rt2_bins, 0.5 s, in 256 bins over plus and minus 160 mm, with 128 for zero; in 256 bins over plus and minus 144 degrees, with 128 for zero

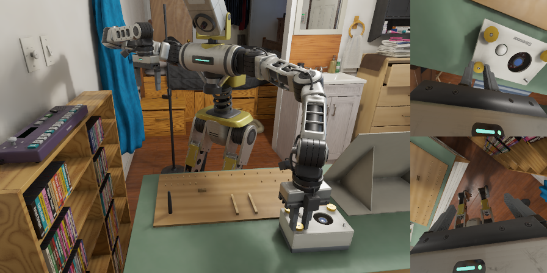R 320 -119 327, 0 0 -100, 0 -100 0, 110. L 440 594 82, 0 0 -100, -74 67 0, 22. Base. Camera 1013 748 569, -71 -58 -40, -63 78 0

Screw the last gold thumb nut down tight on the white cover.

0 128 128 128 128 128 128 0 128 128 133 128 128 128 169 128 128 128
